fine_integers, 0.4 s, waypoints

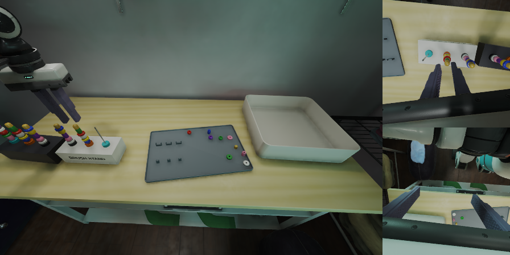R 201 -280 355, 0 0 -100, 0 100 0, 128. L 460 447 205, 0 0 -100, -30 96 0, 25. Base. Camera 152 9 504, 71 8 -70, 11 -99 0
20081,-27982,35527,32,31412,47,12800,46014,44735,20527,-4700,31027,-4,2471,0,0,0

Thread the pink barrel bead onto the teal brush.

20073,-28031,35520,30,31411,50,12800,46844,37283,21449,-1933,30714,-686,2471,-12,2,1
